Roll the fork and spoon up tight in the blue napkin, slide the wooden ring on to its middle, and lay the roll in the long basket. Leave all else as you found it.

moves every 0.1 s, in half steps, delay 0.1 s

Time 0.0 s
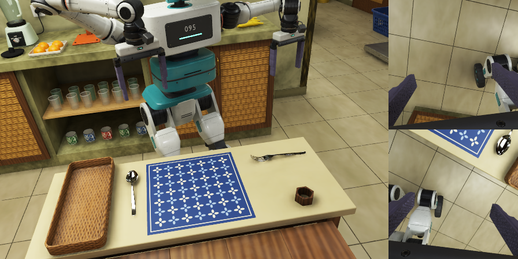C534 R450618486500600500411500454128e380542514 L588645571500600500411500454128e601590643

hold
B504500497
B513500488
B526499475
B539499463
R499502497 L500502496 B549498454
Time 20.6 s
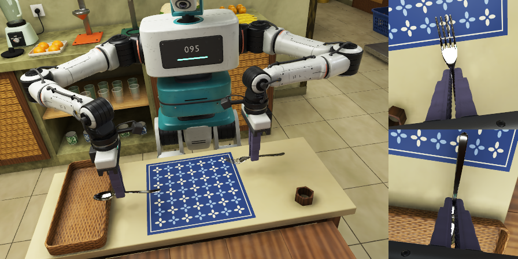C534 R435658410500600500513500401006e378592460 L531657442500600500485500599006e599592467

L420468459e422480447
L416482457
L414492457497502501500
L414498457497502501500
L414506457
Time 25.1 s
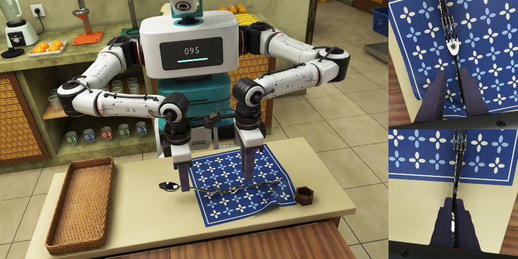C534 R480661416500600500513500401006e410596443 L526657423500600500487500599024e590593461

L500500500
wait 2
R523502518500530500500e517496496
R546504536500560500500e533498492
R554506541500576500500e538500492
R553506539501584498500
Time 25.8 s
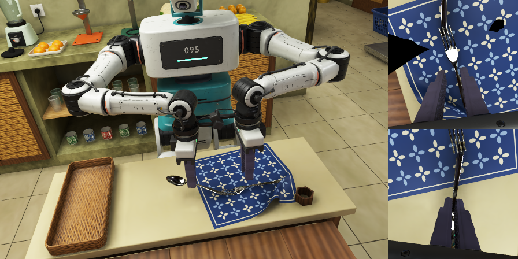C534 R487662422500600500484500401006e414595442 L526658423501600500487500599024e590593461

R553506539501590498500
R554508541502592501500 L500500500
R554510541502590501500
R551514538500586500500
R545516533501574498500
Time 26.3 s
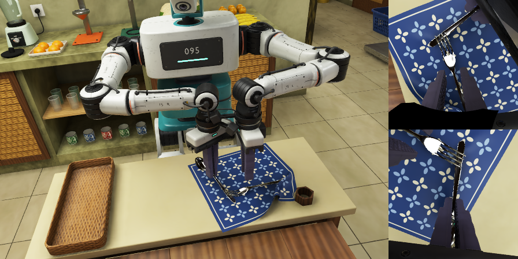C534 R503664434502600499412501453006e427599441 L527658422500600500487500599024e591593462

R536514528503558503500e543504500
R528514522504532510500
R522516515
R514516512506502517500
R510514508
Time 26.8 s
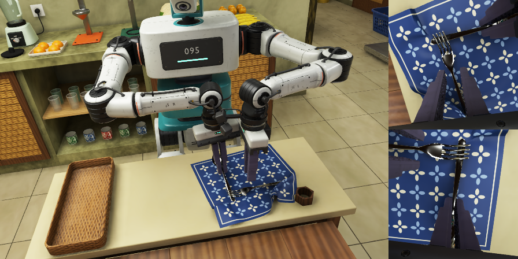C534 R509666438509600499402509481006e428602441 L528658422496600500489500599024e593594463

hold
hold
hold
hold
R498506504
R493504501
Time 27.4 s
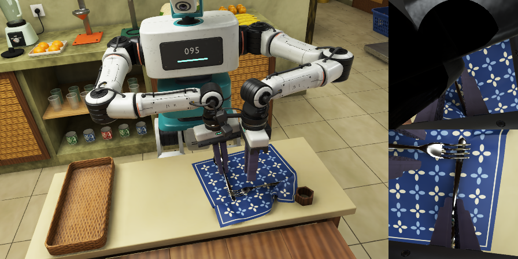C534 R509667439509600499402509481006e428602442 L528658422496600499490500599024e594594464

R486500498
R480498496 L488494502502494490500
R470498494
R459494494502498516500
R446474489503498519500
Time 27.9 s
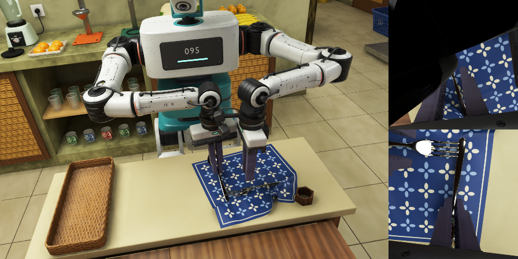C534 R504666438503600500402503480006e427601441 L526658423497600500489500599024e592594463

R437452481504500521500
R420452474503500514500
R405462468500496506500 L499500502501498498540
R397470467499474502500e410474513 L485500511501496498540
R397476467500448500500 L472498521500494500540
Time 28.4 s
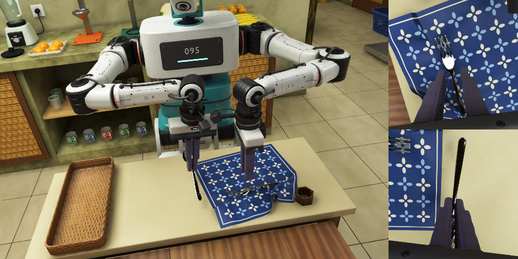C534 R482655431491600501403491476006e417594442 L525657423500600500486500599024e590593461

R398482465500430500500 L467500528500492500540
R396484464499420502500 L465502527500492500540e485492490
R396486464499412502500 L465506527500492500522e482496491
R398490465499408502500 L466506525500492500500
R398492465499410502500e423492553 L469508524500492500500
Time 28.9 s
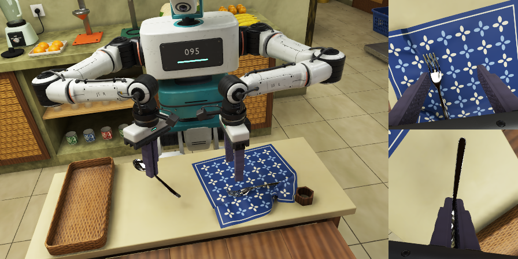C534 R454651421493600494444492418006e391591451 L516658430500600500479500598080e586593459

R400494466499412502500 L474510522500490500500
R407498469499420502500 L480510518500492500500
R421502472499432502500 L484510513502494501500
R453500483499458502500 L491506507
hold
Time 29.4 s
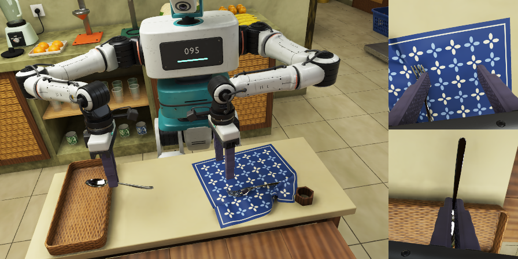C534 R429650412499600491514491401006e372591466 L510661435500600500472500596080e582594457

R500500500
hold
L500504500
L500532500
L500558500
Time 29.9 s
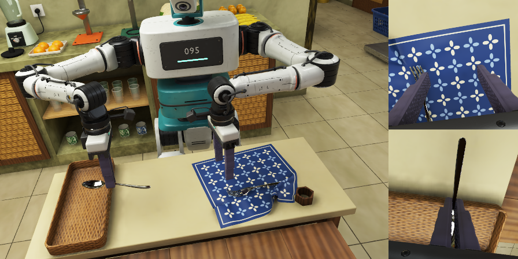C534 R429650412498600491515491402006e372591466 L510664435500600501472500596080e582595457

L500554500
L500538500
L500522500
L500510500
L502506501
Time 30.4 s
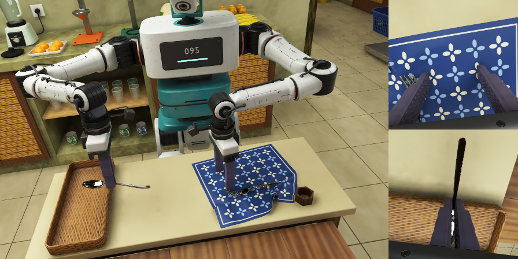C534 R429650412498600491515491402006e372591466 L510672435500600500472500596080e581600457

L499506502500500500500
L487506501500502500500
L470506501500504500500
L458506502500504500500
L451506504500506500500
L448506505500506500500
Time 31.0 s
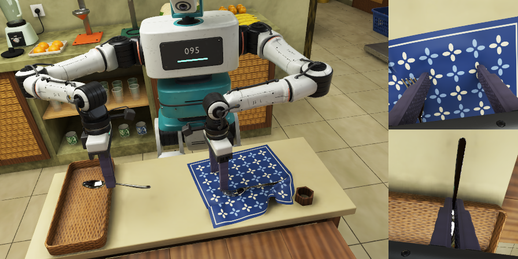C534 R429650412498600491515491402006e372591466 L504672435500600500474500597080e577601455

L446506504500506500500
L447506502500506500500
L447506502500506500500
L446506504500506500500
L446506504499508502500e451498493
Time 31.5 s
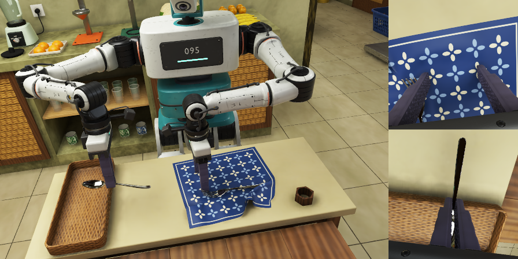C534 R429650412498600491515491402006e372591466 L491672435501600500480500598080e563601451

L446506504499508502500
L449506503500506500500
L454506503500504500500
L462506504500504500500
L478506502
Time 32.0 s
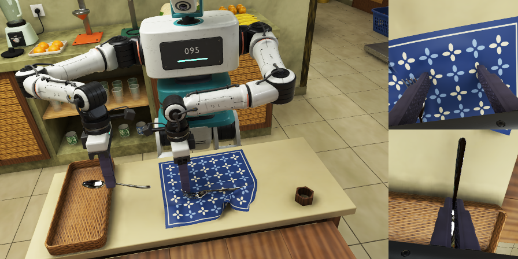C534 R429650412498600491515491402006e372591466 L476672436501600500486500599080e548601450

L491502501
L497490501
L503472499499500502490
L522448483499500502490
L547434465500500500460
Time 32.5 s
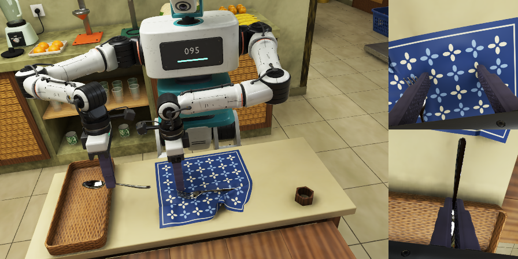C534 R429650412498600491515491402006e372591466 L475668435500600500487500599080e550598450

L565444451500500500460
L575462444500500500460
L579474439501500498461e556478505
L581480438
L581486438
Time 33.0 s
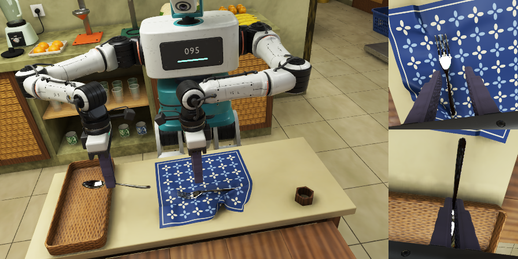C534 R429650412498600491515491402006e372591466 L492657422500600500487500599037e562593450

L581490438500500500500
L577498443
L564504453
L537504472
L511502489
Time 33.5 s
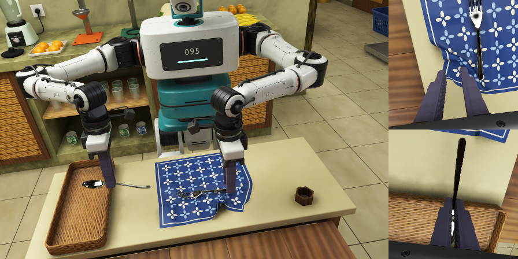C534 R429650412498600491515491402006e372591466 L514655406500600501487499599024e573592453

hold
hold
L507534509500528500485
L517566516500554500500e526528511
L516570513500564500500e520526508
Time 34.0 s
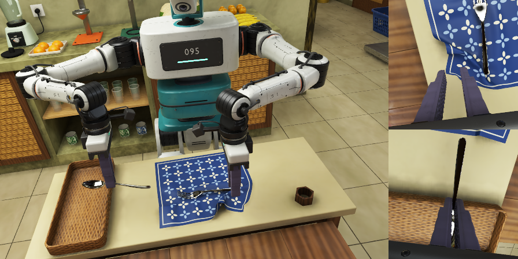C534 R429650412498600491515491402006e372591466 L516660407500600500501500600024e575596454

L508556507500562500500
L502542505500540500500
L501526503500516500500
L502516501
L500510500
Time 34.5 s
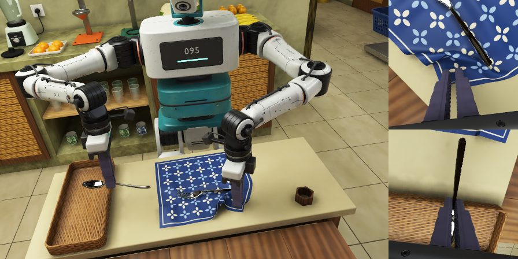C534 R429650412498600491515491402006e372591466 L518672409500600500537500593009e576600455

hold
L503506499500498500500
L510506496500486500500
L520506493500474500500
L530506490500466500500
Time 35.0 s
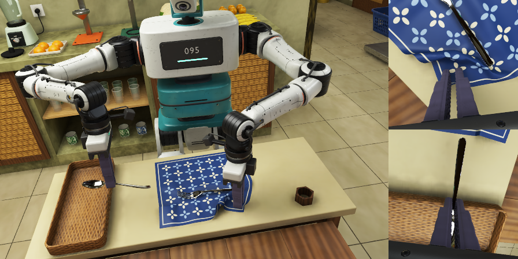C534 R429650412498600491515491402006e372591466 L519672408500600500531500595009e578600455

L532506489500462500500
L532506489500460500500
L533506488501460498500
L532506489501462498500e511496505
L527506492500468500500
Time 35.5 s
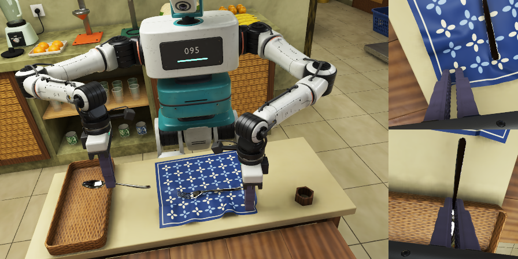C534 R429650412498600491515491402006e372591466 L527672405500600500497500600009e581600457

L517504494500482500500
L507502499
L503490499501498498500
L499470502501498498515
L476444512500500500500
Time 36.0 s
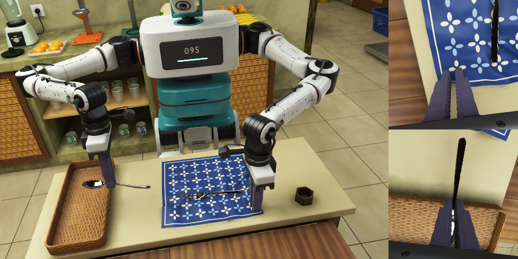C534 R429650412498600491515491402006e372591466 L530672404500600500486500599009e582600457

L451430525
L429442538500502500500
L415466545e461482484
L406488550500502500500e453490483
L409500549500502500500e445496482
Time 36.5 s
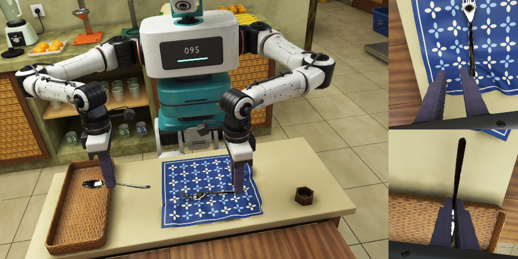C534 R429650412498600491515491402006e372591466 L512657413500600500487500599024e574593453

L425516541
L445526529502502501500
L470520516
hold
hold
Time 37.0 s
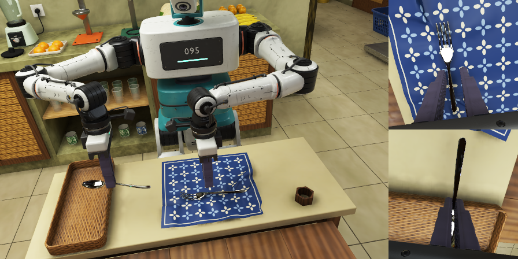C534 R429650412498600491515491402006e372591466 L497661421501600500488500599024e565595451

hold
L500500500
L500504500
L505518493500504500500
L509532489500508500500
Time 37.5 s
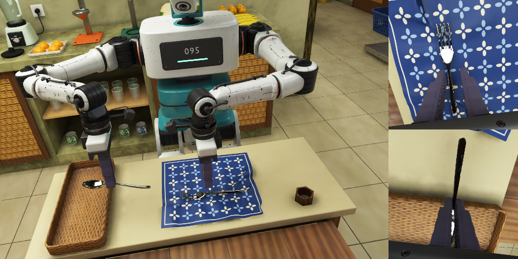C534 R429650412498600491515491402006e372591466 L497663421500600500490500599024e566596451

L508536490500506500500
L507534494498504499500
L503526497
L500518500
hold
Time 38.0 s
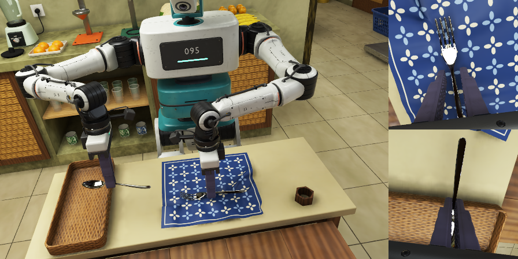C534 R429650412498600491515491402006e372591466 L499671419500600500493500600024e566600452

L500502500
L500500500500500500476
hold
hold
hold
hold
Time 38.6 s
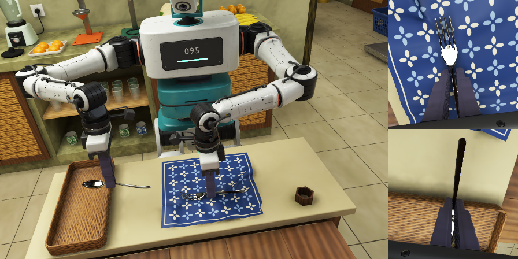C534 R429650412498600491515491402006e372591466 L499671419500600500493500600007e566600452

hold
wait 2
L496490498
L491482496
L483484495
L476492495
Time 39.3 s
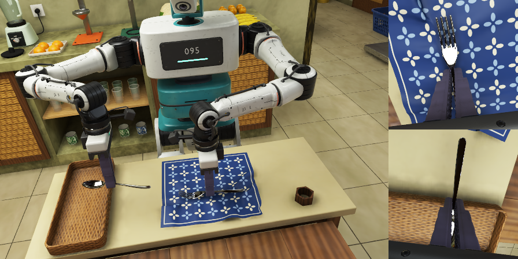C534 R429650412498600491515491402006e372591466 L497669419500600500493500600006e564599451

L474502494
L479510494
L488514497
L494512498499500502511
L498508499
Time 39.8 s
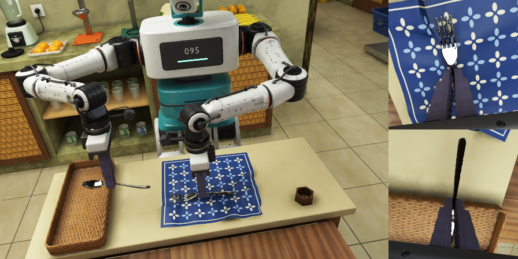C534 R429650412498600491515491402006e372591466 L492671417501600500493500600006e559601451

hold
hold
hold
L500500500
hold
hold
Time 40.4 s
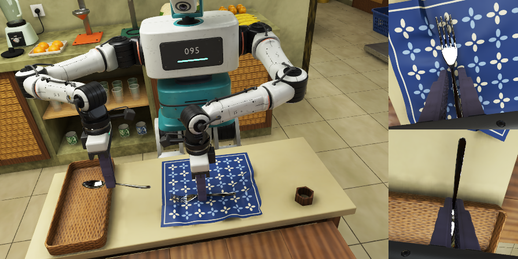C534 R429650412498600491515491402006e372591466 L492671417500600500493500600017e559601451

L500484500
L505468504500498500495
L522452526e532470502
L544448552
L558464571
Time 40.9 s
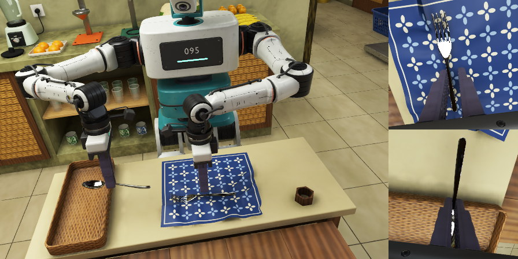C534 R429650412498600491515491402006e372591466 L496662423500600499492501600012e567596452

L566484581
L568498582
L569508584
L569518584
L566528581
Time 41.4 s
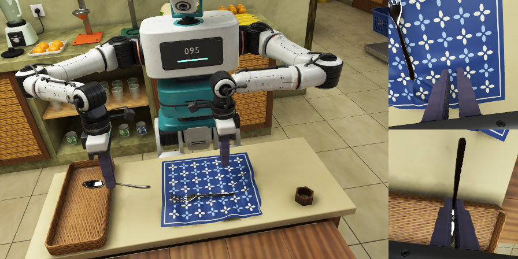C534 R429650412498600491515491402006e372591466 L513661443499600499492501600012e585596458

L558538571e559514541
L547544560e546514536
L530540538
L515534517
L506520507
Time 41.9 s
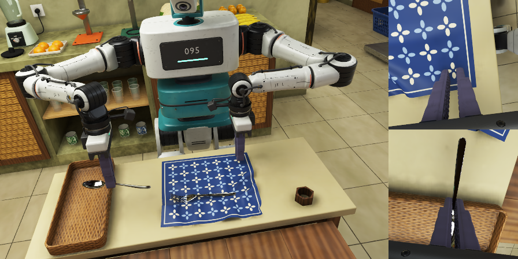C534 R429650412498600491515491402006e372591466 L525672459500600499492501600012e600601469

L501512503
hold
hold
L498506506500496500500
L495506511500494500500
L496506516502494501500
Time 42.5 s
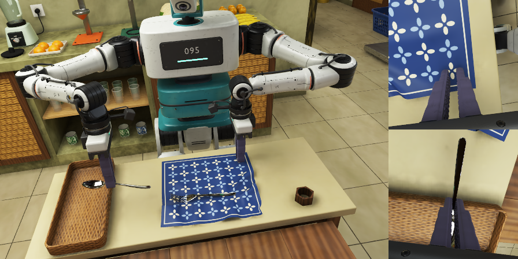C534 R429650412498600491515491402006e372591466 L525672459500600499490501600012e600602469

L496506516502494501500
L496506516501494498500
L494506515501494498500
L495506511
L500502506
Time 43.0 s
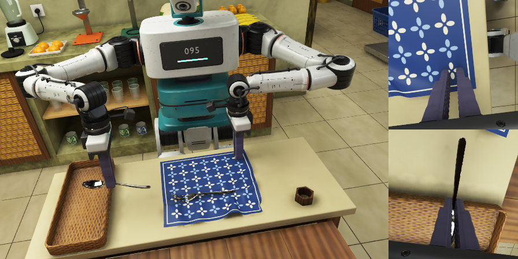C534 R429650412498600491515491402006e372591466 L524672463500600500485500599012e598603468

L501490503
L502472496500500500512
L509448478
L518432456500502500500
L529440434500504500500
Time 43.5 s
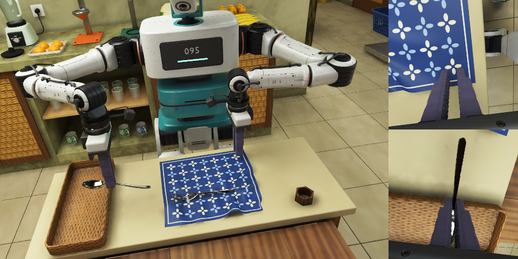C534 R429650412498600491515491402006e372591466 L525664460500600500485500599024e600597469

L534458421500504500500
L537470414500504500500
L538478412500504500500
L541484411500504500500e499484497
L539488410498504499500
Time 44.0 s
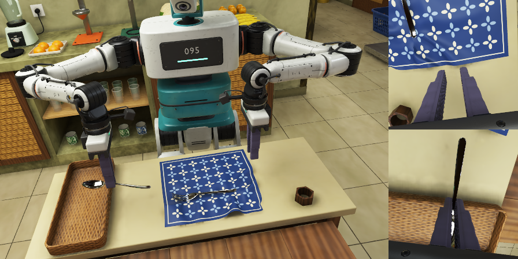C534 R429650412498600491515491402006e372591466 L535654438500600501489499599024e602592471

L536496417
L530504432498504499500
L517506459
hold
hold
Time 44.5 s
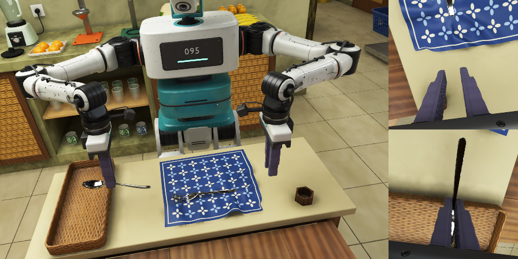C534 R429650412498600491515491402006e372591466 L543654421500600501492499600024e600592469

hold
R544502503501500498500
R588502507503500497500
R606502511505500498500e560494447
R604502510504500495500
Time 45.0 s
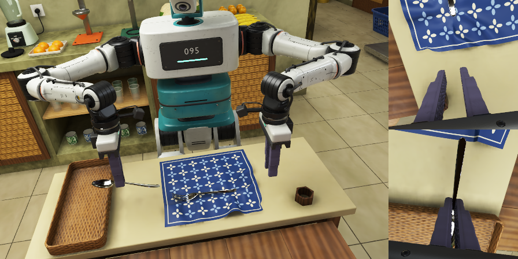C534 R441650414499600492515493401006e381591458 L543654421500600500492500600024e600592469

R602504509504500495500
R602508509504500495500
R604508510504500495500
R601510511505500493500
R599514510505500493500e575502470
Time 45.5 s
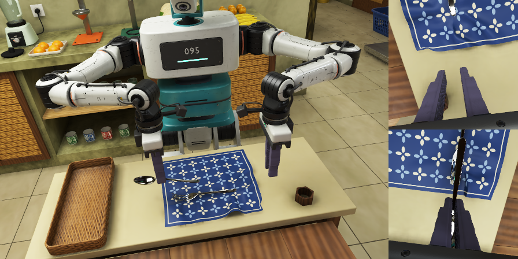C534 R470652417503600497515497401006e401593446 L543654421500600500492500600024e600592469

R598520509504500495500
R583528508504500495500
R562536506
R532526502 L500500500
hold
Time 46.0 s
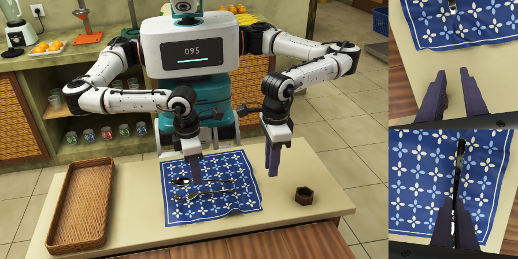C534 R492660419506600501514500401006e416596442 L543654421500600500492500600024e600592469

R500500500501500498500
hold
R500502500
R500522500500500494500
R498542499501500487500
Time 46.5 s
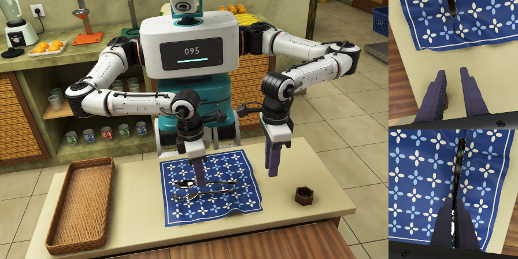C534 R492660419508600501514500401006e415598442 L543654421500600500492500600024e600592469

R498540499502500486500
R500526500502500490500
R502516501
R500512500500500500511
R500508500500500500500
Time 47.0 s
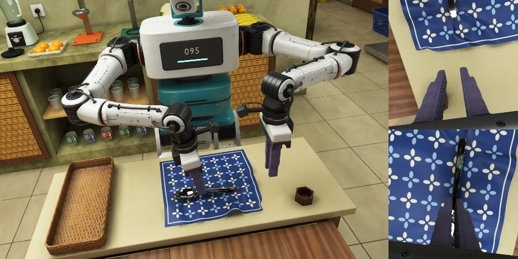C534 R492668419516599503514500401006e411603444 L543654421500600500492500600024e600592469

R500502500
hold
hold
hold
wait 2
R500484500
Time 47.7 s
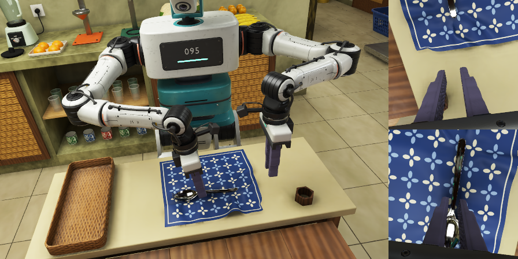C534 R492669419516599503514500401017e411603444 L543654421500600500492500600024e600592469

R497466497500500500508 L495500496
R487444480498500506500 L475506477500498500500
R473434459497502512500 L453514455500496500500
R461450437498502514500e520458493 L445518445500496500500
R451478424500502515500e522466494 L445518445498496499500
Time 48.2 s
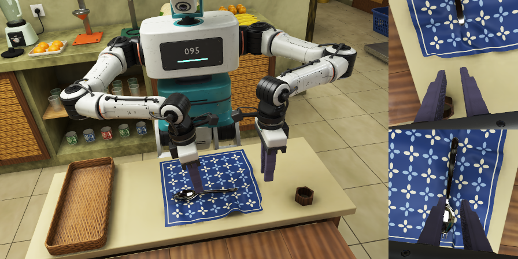C534 R488657413511599501514499401025e413595443 L536656414500600501490499600024e591593462

R452508427498502514500 L447514450498496499500
R461524441497502514500 L456512459500496500500
R479518468 L476504475
R494506489498500504500
L501500498
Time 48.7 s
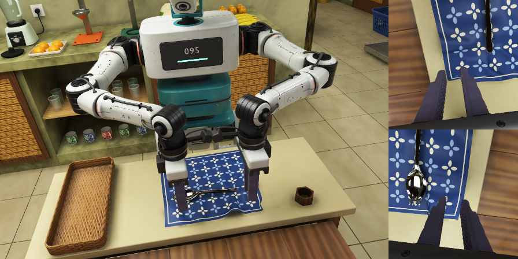C534 R478659398500600500512500401025e418594442 L525659404500600501487499599024e579594456

R500500500
R500508500 L500506500
R500538500 L495538502
R503568499 L490568503500498500500
R501564498500498500500 L491564501
